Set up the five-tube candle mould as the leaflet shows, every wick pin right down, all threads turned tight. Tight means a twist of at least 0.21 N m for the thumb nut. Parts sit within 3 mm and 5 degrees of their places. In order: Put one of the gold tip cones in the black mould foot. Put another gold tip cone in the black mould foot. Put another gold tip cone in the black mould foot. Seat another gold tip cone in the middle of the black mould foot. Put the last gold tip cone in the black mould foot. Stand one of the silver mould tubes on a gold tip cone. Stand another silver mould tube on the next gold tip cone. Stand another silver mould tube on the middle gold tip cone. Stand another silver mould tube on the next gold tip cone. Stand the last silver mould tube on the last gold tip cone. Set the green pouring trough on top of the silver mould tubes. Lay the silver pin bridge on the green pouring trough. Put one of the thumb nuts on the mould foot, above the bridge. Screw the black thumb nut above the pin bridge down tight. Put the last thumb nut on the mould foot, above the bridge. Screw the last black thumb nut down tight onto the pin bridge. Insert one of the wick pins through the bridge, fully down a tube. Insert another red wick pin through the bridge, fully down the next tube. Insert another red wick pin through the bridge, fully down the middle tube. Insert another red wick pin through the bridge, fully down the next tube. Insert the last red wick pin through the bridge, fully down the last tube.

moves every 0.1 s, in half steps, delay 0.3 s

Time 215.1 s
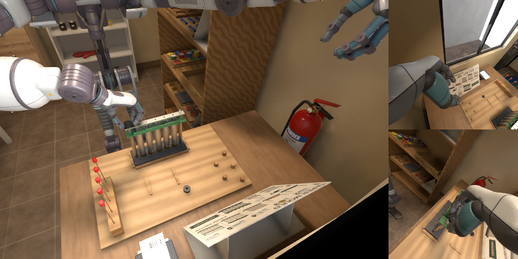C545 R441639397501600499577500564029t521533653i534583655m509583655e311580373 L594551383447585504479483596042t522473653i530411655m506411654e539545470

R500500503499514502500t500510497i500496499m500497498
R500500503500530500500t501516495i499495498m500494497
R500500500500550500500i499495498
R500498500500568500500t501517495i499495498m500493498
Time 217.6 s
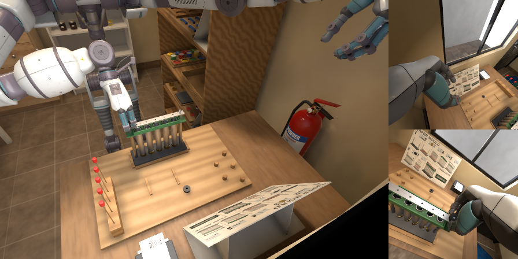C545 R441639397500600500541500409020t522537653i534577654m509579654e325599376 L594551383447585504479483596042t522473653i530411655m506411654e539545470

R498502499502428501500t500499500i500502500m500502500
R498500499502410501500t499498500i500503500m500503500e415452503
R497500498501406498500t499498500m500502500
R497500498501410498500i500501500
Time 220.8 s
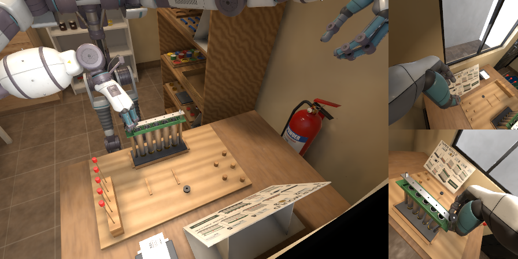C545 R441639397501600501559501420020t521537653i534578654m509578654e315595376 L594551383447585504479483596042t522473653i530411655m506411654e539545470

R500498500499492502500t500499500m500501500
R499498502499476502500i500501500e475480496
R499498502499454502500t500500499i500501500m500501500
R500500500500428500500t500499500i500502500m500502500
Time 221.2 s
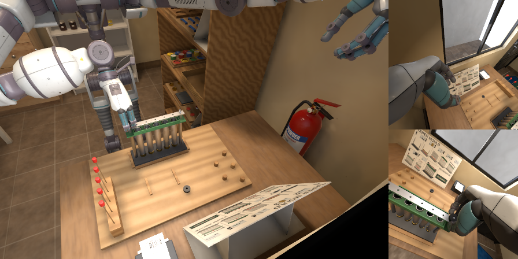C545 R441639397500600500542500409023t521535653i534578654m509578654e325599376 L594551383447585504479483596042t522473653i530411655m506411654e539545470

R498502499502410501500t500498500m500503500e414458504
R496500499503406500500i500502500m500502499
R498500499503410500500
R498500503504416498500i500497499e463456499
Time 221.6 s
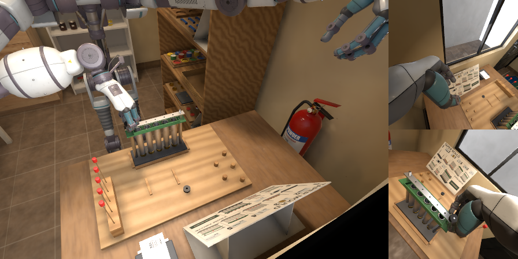C545 R441639397499600499575500433026t521534653i534580654m509581654e315594376 L594551383447585504479483596042t522473653i530411655m506411654e539545470

R500502507504420498500i501495499e483446492
R500502507503422500500i501494499
R500500507503424500500i502494499
R497502508504426501500i502494498
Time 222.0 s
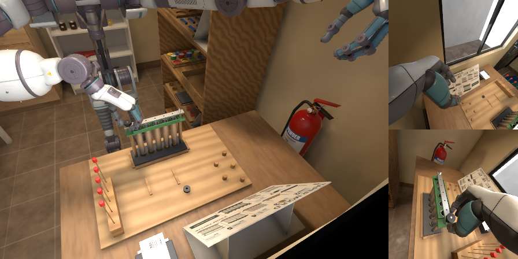C545 R441639396499600499600501490031t521533653i532586655m509582653e304584376 L594551382447585504479482596042t522473653i530411655m506411654e539546470

R495504506503424502500i502494498
R495504504503426502500i501498499m500500501e548524494
R496502505503440502500t500503500i500503501m500497501
R497502508502456504500t500503501
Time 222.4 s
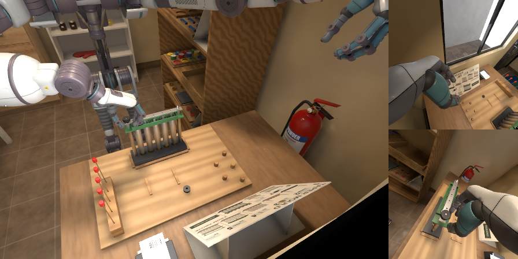C545 R442638396501600499590500543029t521533653i533582654m509582653e306578374 L594551383447585504479482596042t522473653i530411655m506411654e539546470

R496504509t500503500i501505501m500496500
R494504508500496503500t500504500m500496500
R495504506500514503500t500502500i502503501m501500500
R494504505502530501500t501507499i501500501m500498499
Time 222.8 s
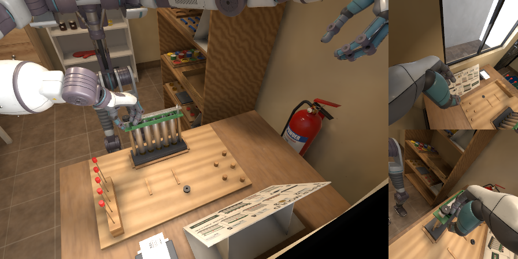C545 R442638396501600500568499573024t521535653i532581653m509580654e315582373 L594551382447585504479482596042t522473653i530411655m506411654e539545470

R495504506500552500500t501513497i501497500m500495498
R495504506500568500500t502517495i500495499m499492497
R496502509500574500500
R496500509501572498500t501508498i501497500m500495499
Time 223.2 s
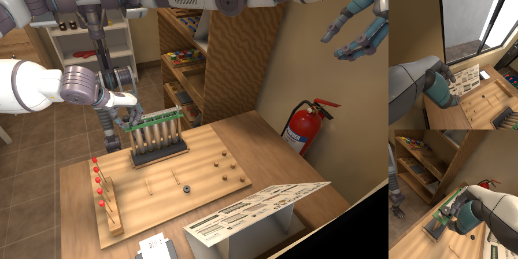C545 R442638396501600500579500562017t522541653i532578653m509577654e313581373 L594551382447585504479482596042t522473653i530411655m506411654e539545470

R498500509501572498500i501498500
R500500507501574498500t501503499
R500500507500574500500t502500500i500499500
R501500508498578499500t503495502i500501501m500503501
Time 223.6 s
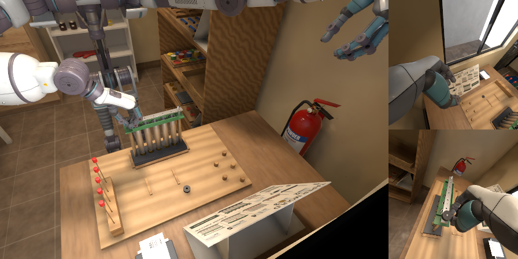C545 R441639396500600500599500513000t521554649i532574652m509569651e304580375 L594551383447585504479483596042t522473653i530411655m506411654e539545470

R503500510498584499500t504493503i501502502m500504502
R503500510498590499500t505483505i501503502m500507503
R504502511498594499500t507482505
R506502512498584499500t509483504e592542492
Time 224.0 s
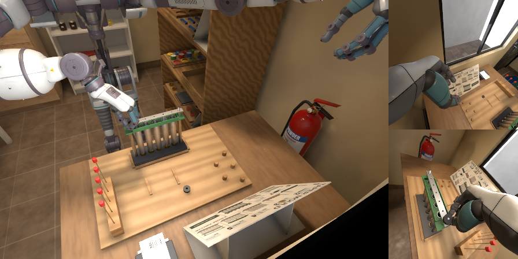C545 R441639396500600501591500459000t516553649i533573653m509570652e305586376 L594551382447585504479482596042t522473653i530411655m506411654e539545470

R506504512497562500500t512486504
R507504513498536503500
R509504514498516503500t517490503
R511506516499506502500t519492503
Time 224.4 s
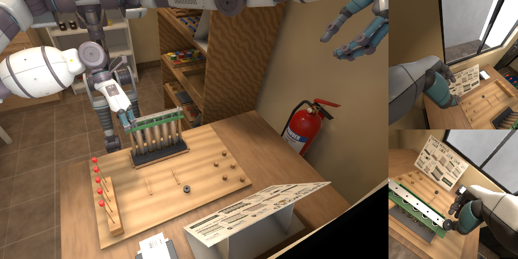C545 R440638395501600501551500414015t510541651i534576655m509576655e318595376 L593551382447585504479482596042t522473653i530411655m506411654e539545470

Rt521492503
Rt523493503
R512506514t524493503
R510506513t526493503
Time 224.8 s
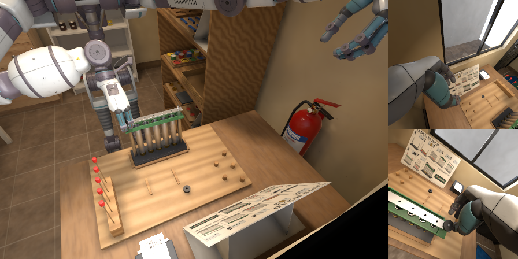C545 R440638395500600500542500409016t508539652i534576655m509576655e323597375 L593551382447585504479482596042t522473653i530411655m506411654e539546470

R506504512t528493503
R504504511t530493503
R504504511t530493502
R506504509t530493501
R507504510t528493501
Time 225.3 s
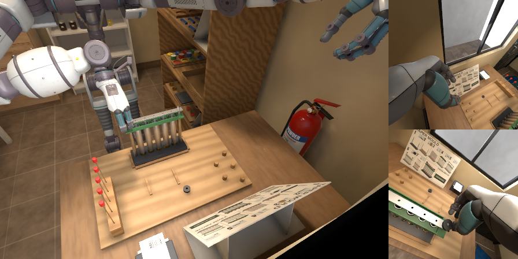C545 R439638394500600500542500409015t512540652i534576655m509576655e322597375 L593551382447585504479482596042t522473653i530411655m506411654e539546470

R509502512t527493501
R507502513
Rt524492500
R510502513
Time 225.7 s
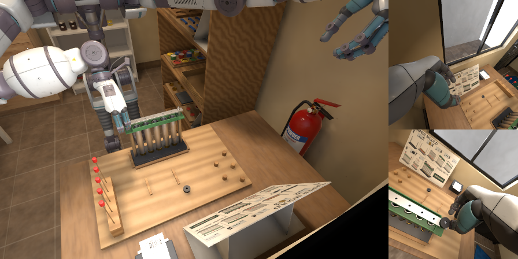C545 R437638393500600500542500409015t520541653i534576655m509576655e320596376 L593551382447585504479482596042t522473653i530411655m506411654e539546470

R512500514t522492500
Rt512500499
Rt499504500
Rt485506501
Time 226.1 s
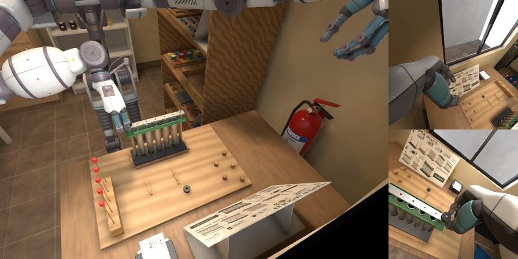C545 R437638394500600500542500409023t535533654i534576655m509576655e320597376 L593551382447585504479482596042t522473653i530411655m506411654e539546470

Rt482506500i500498499
Rt484506499
Rt488508498i500497499
Rt488509498
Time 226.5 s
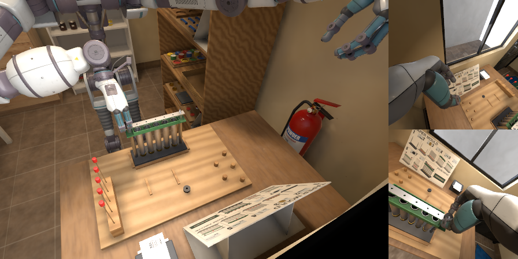C545 R438638394500600500541500409023t542533654i534578655m509576655e321597376 L594551383447585504479483596042t522473653i530411655m506411654e539546470

Rt487510497i499495499
Rt489505497i499500499m500505500
Rt494499498i499505499m500508500
Rt499490500i499510499m500511500
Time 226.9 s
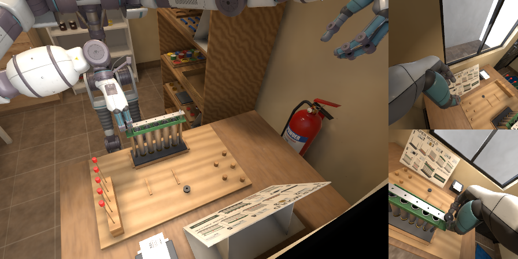C545 R438638395500600500541500409022t525535654i535579655m509576655e321597376 L594551383447585504479483596042t522473653i530411655m506411654e539546470

Rt505488501i499510500
Rt506491502i500506501
Rt505496501
hold
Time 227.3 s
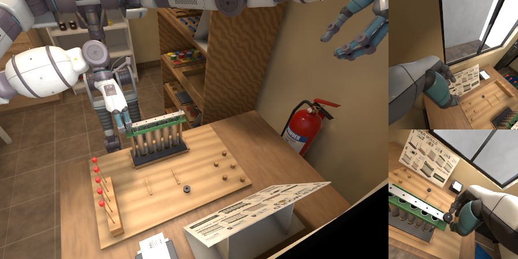C545 R438638394500600500541500409026t514536652i534583654m509584655e321597376 L594551383447585504479483596042t522473653i530411655m506411654e539546470

Ri500499500
R502500501t501500500
R508502506
R511502509
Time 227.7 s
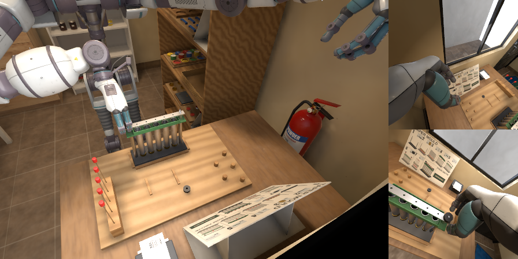C545 R438638394500600500541500409040t520528653i533589655m509588655e321597376 L594551383447585504479483596042t522473653i530411655m506411654e539546470

R514502511
R514502508
R511502506
hold
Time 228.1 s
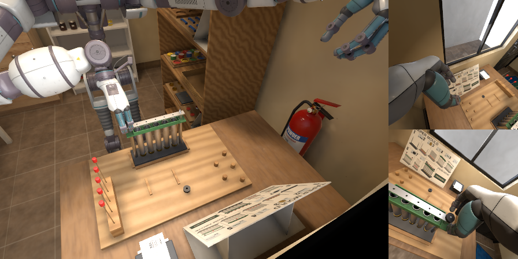C545 R439638396500600500541500409040t521528653i533588655m509588655e322598376 L594551383447585504479483596042t522473653i530411655m506411654e539546470

R502500501
hold
hold
hold
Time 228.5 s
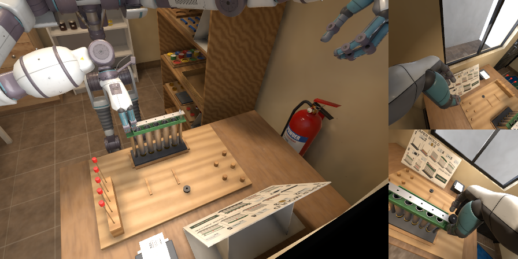C545 R441639397500600500541500409040t521528653i533588655m509588655e325598375 L594551383447585504479483596042t522473653i530411655m506411654e539546470

R500500500500498500500t500503500i500496500m500497500
R497500500500494500500t500505499i500497499m500497499
R497500500500484500500t500501500i500499500m500499500e480484497
R500500500500470500500t500501500i500499500m500499500
R500500500500444500500t501507499i500496500m500496499
R498500499500420500500t501500500i500499500m500499500
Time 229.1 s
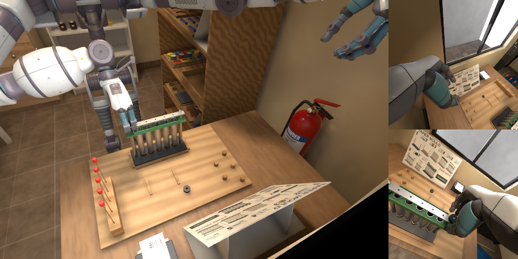C545 R441639397500600500543500410035t521530653i533585655m509586655e325598376 L594551383447585504479483596042t522473653i530411655m506411654e539546470

R497500498501408498500t500499500e414452507
R497500498503406500500
R498500499503412500500
R499502502504418498500e471454498
